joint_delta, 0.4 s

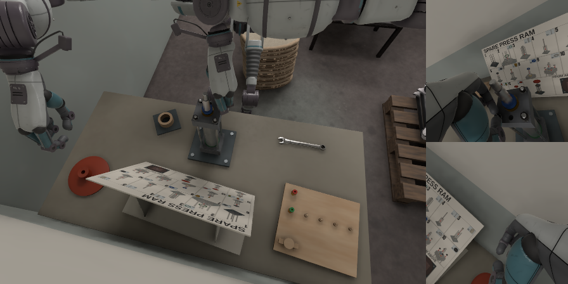R joints 149 62 -92 99 83 -75 34, 799 -353 305, 0 0 -100, 100 8 0, 4, tips 24 41 134, 27 76 136, 9 55 92. L joints 154 31 -95 125 81 -100 113, 614 15 241, 0 0 -100, -92 -40 0, 0, tips 26 -44 134, 27 -71 136, 9 -55 78. Torso joints 284. Base. Camera 999 88 789, -42 -13 -90, -16 98 -6

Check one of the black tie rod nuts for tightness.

R500500500499500500500499t500499500i500500500m500500500 L499515500510485531448500t501479488i504519488m500499499 B500500500
